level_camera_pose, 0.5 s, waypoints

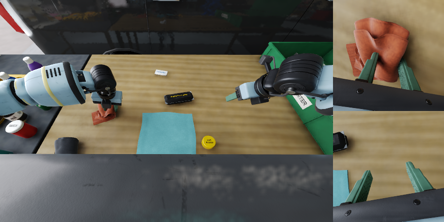R 288 378 304, -7 91 42, 98 -1 17, 65. L -276 492 323, -27 96 3, 96 27 8, 38. Base. Head 0 58. Camera 518, 0 85 53, 100 0 0
R572595326493591542598499517065 L431623331473596503596527508038 B500500500 E500500

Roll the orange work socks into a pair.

L428624330487599504599513508030
